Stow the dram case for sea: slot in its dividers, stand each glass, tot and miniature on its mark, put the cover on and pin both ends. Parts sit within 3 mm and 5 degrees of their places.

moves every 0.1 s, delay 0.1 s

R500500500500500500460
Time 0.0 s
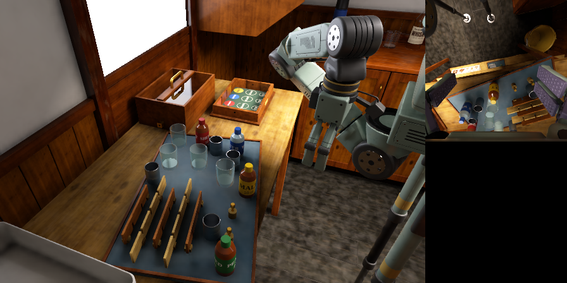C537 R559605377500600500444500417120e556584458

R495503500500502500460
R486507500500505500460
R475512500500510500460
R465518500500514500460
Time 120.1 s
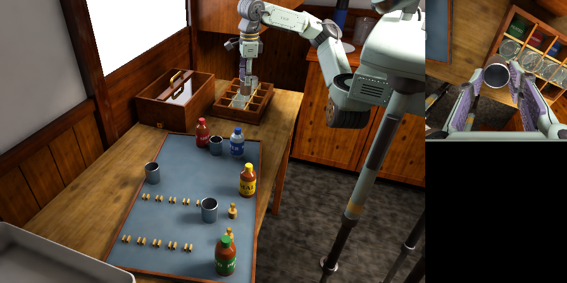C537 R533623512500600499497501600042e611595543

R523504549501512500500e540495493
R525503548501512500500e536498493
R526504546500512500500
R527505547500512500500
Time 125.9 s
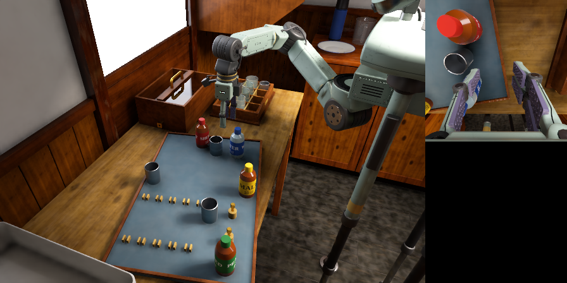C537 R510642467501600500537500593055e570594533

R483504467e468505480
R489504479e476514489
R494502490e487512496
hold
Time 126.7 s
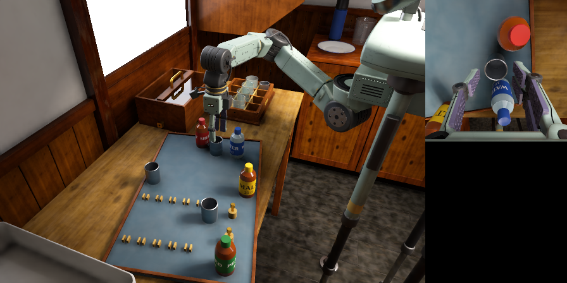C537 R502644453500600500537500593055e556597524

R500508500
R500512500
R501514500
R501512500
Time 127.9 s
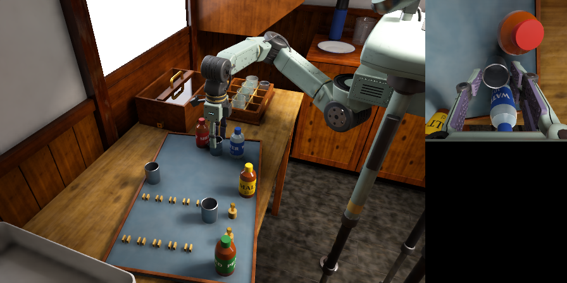C537 R502651453500600500538500593043e555600525

hold
hold
hold
R501494501
R502488504
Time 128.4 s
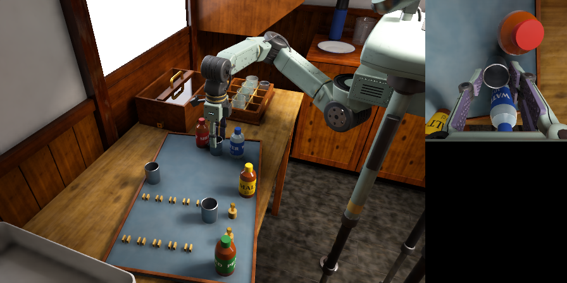C537 R502651453500600500537500593042e555600525

R506482512
R512479522
R518480533
R522483540
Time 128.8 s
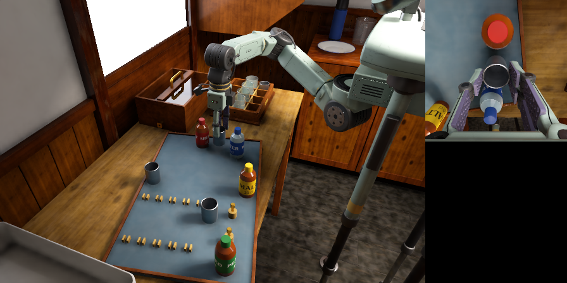C537 R506643459500600500537500593042e560597528

R524485544e538506524
R525486545
R525486545
R525486545e546497514
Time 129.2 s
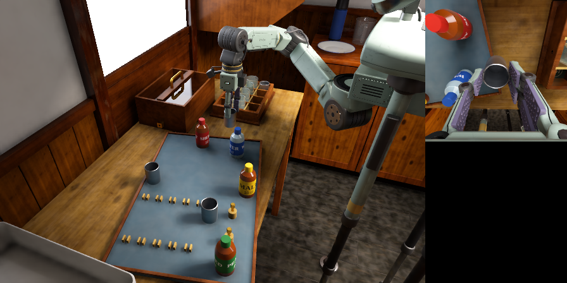C537 R516636478499600499537501593042e577599538

R524486544e549491510
R525486545
R524487545e545496505
R524490545e546495502
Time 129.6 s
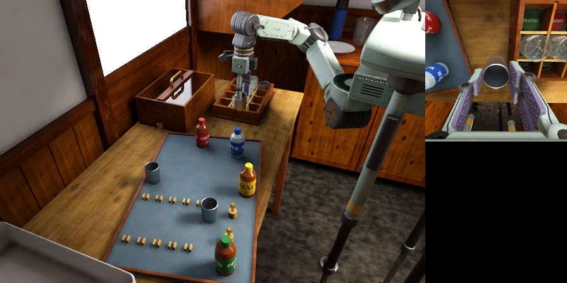C537 R527630497500600499537501593042e597598543

R525492545e543497500
R525496545e544496497
R524499545e540499496
R525500546e539498494
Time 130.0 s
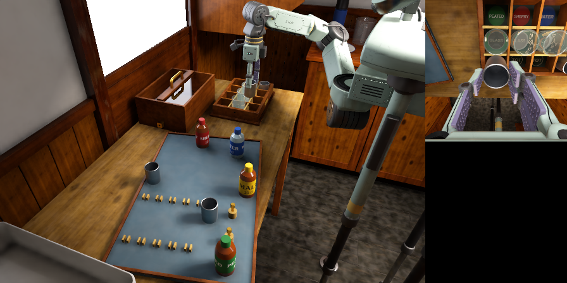C537 R537628517500600500537500593042e616597543

R525500545e536497492
R524501544e530502494
R521505538e524505495
R517511531e521499493
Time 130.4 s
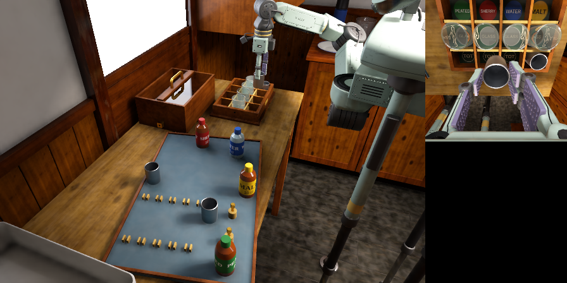C537 R548628536500600499537501593042e632597541

R511518520e516499494
R505521510
R501518503
R500512501
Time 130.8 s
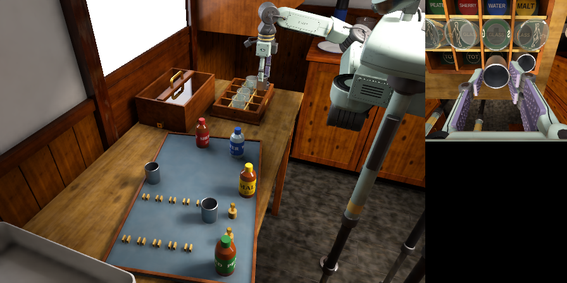C537 R552636543500600500537500593042e639599539

R500506500
hold
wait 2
R500501499
R500502500
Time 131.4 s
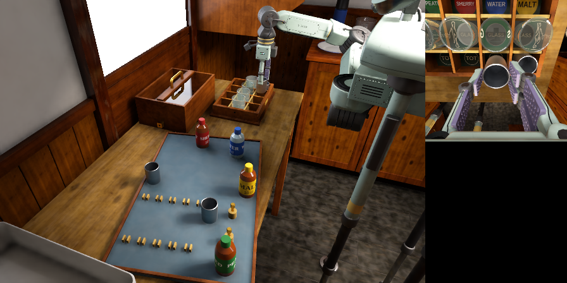C537 R552638543500600500537500593042e639600539

R500505500
R500507500
R500510500
R500512500
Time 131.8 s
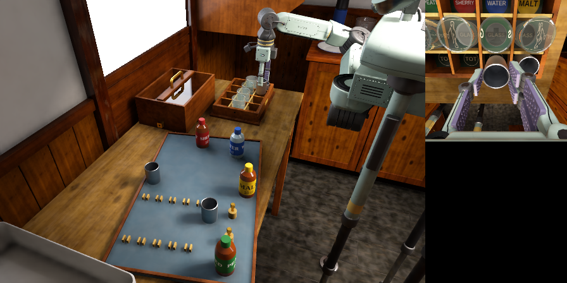C537 R552640543500600500537500593042e640601540

R500515500
R500516500
R500514500
R500512500
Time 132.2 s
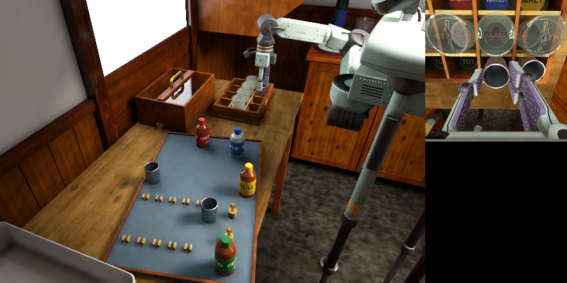C537 R552646543500600500538500593042e640604540

R500508500
R500504499
R500502500
hold
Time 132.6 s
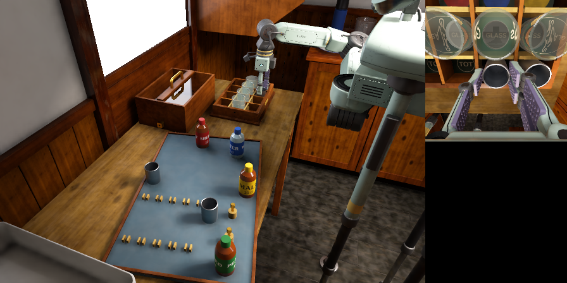C537 R552650543500600500538500593042e641606541

R500500500
hold
R500500500500500500510
R500500500500500500508
hold
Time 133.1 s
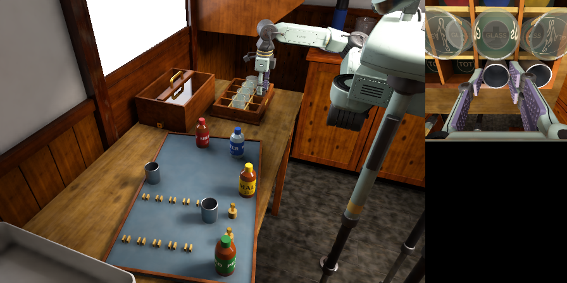C537 R552650543500600500538500593044e641606541

hold
R500498500
R499490499
R498480497500500500505
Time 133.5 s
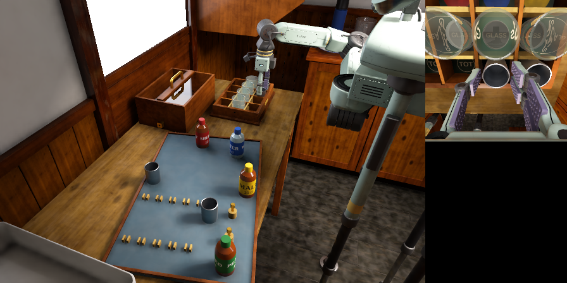C537 R552649543500600500538500593050e641606541

R492472490
R486470482
R477478472
R470487463
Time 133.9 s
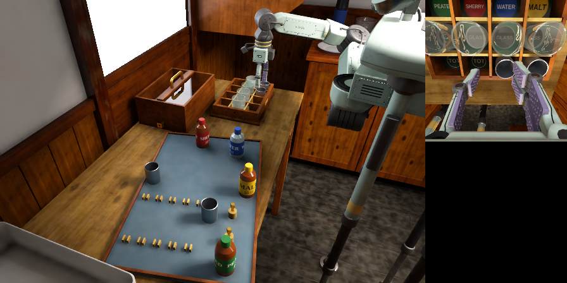C537 R548638537500600500538500593055e637599540

R467493458
R467495458
R466495457e458488500
R465495456e452500504
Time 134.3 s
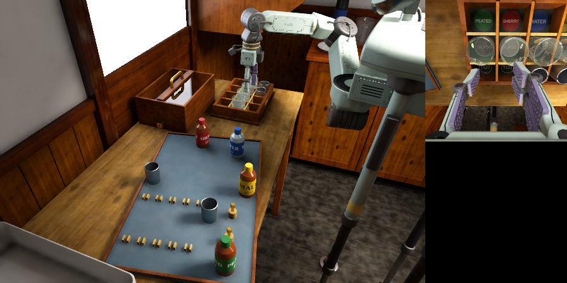C537 R532634517500600500538500593055e617591540

R466496458e452501502
R466496457e451496496
R466496457e449501494
R466496457e448503491
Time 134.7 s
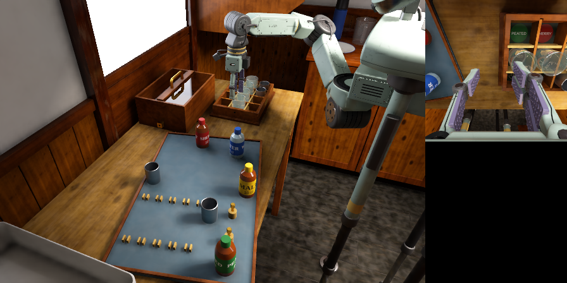C537 R519633501501600500538499593055e601590540

R466496458
R466495457e451499483
R466496456e448506481
R466498458e452503477
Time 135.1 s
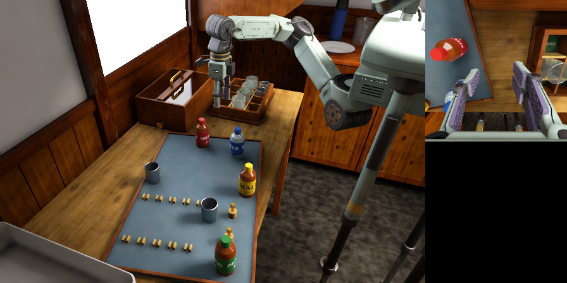C537 R504631483500600500538500593055e579590534

R466498458
R467498458
R467500458
R468501460
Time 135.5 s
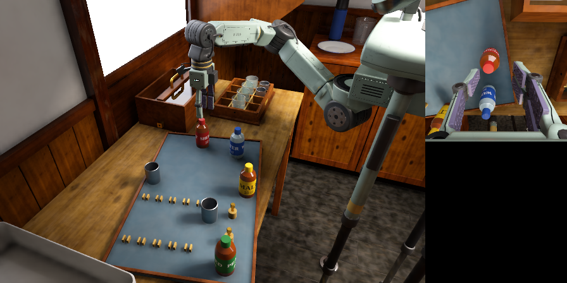C537 R490630465501600500538500593055e559589523

R469503462
R469507462
R468512460
R467515459
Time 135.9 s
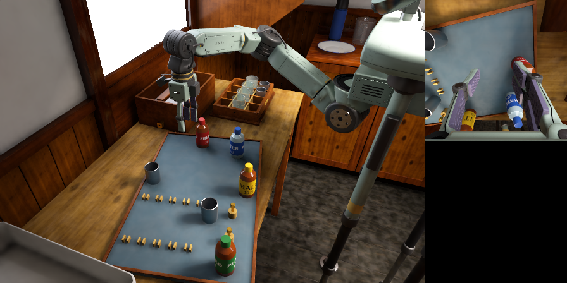C537 R476632448501600500538500593055e545590507

R467515459
R467516459
R468516461
R469516463
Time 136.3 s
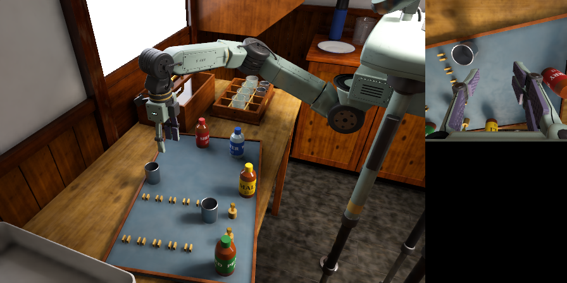C537 R462639430501600500538499593055e532594489

R476514471
R483510481
R491505491
hold
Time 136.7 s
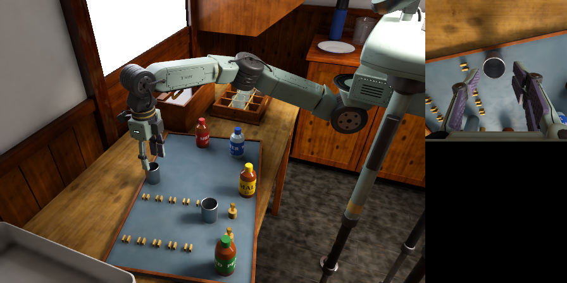C537 R453644419501600500538500593055e525600471

hold
hold
hold
hold
R500503501
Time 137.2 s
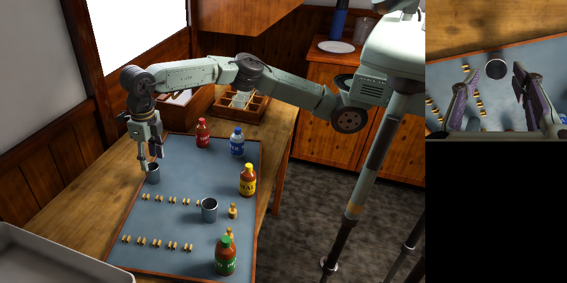C537 R453644419500600500538500593055e525600470

R500508500
R499512500
R500514500
R500512501
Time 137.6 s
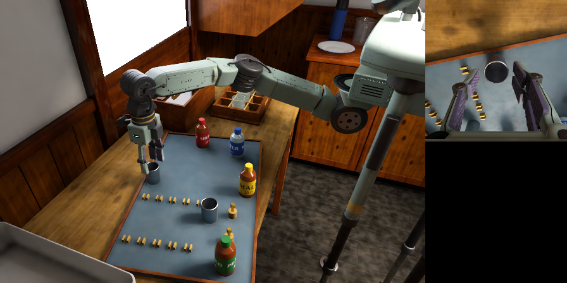C537 R453647419500600500538500593055e525601471

R500508500
R500503499
hold
R500500500500499500483
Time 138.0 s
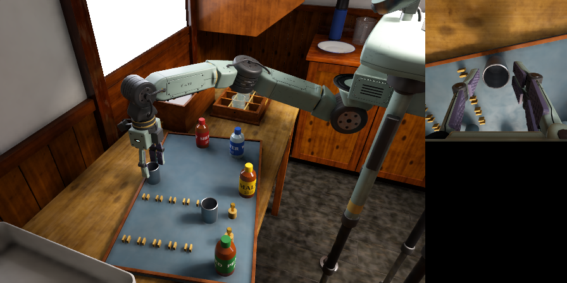C537 R453650419500600500538500593055e525603472

hold
hold
hold
hold
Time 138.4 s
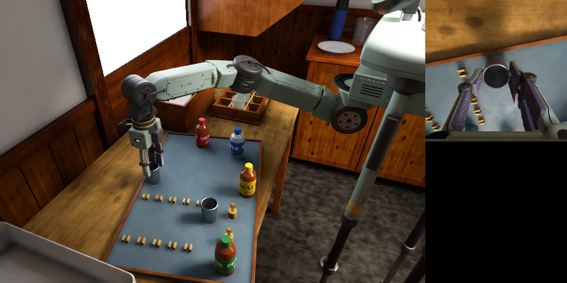C537 R453650419500600500537500593042e525603472

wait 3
R501494501
R503486504
R510477512
R518472521
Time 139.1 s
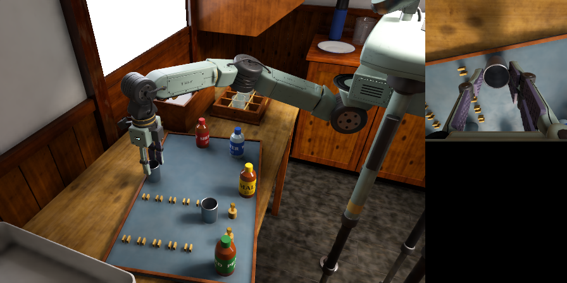C537 R453648419500600500537500593042e525601473

R524472530
R529473535
R532474538
R533474538
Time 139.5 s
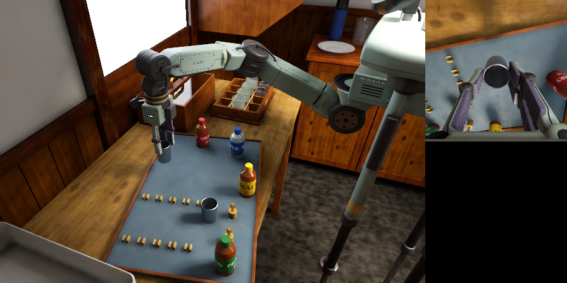C537 R463636431499600500537500593042e532594487

R533474538
R532474538e528489535
R532476539
R532479539
